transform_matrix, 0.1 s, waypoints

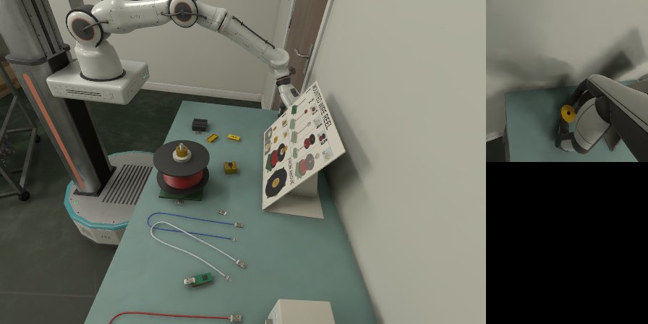R 895 -8 -1, 0 0 -100, 70 -72 0, 25, tips 24 33 155, 24 98 156, 9 62 105, -14 57 93, -31 55 85. Base. Camera 622 -957 574, 6 75 -66, 99 2 11
matrix: 0.718 0.696 -0.005 0.895 0.696 -0.718 -0.002 -0.008 -0.005 -0.002 -1.000 -0.001; gripper: 0.025; thumb: 0.024 0.033 0.155; index: 0.024 0.098 0.156; middle: 0.009 0.062 0.105; ring: -0.014 0.057 0.093; little: -0.031 0.055 0.085
base: 0.000 0.000 0.000

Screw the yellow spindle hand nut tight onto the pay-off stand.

matrix: 0.722 0.692 0.000 0.894 0.692 -0.722 -0.002 -0.008 -0.001 0.002 -1.000 -0.002; gripper: 0.021; thumb: 0.023 0.036 0.155; index: 0.024 0.093 0.156; little: -0.030 0.055 0.085
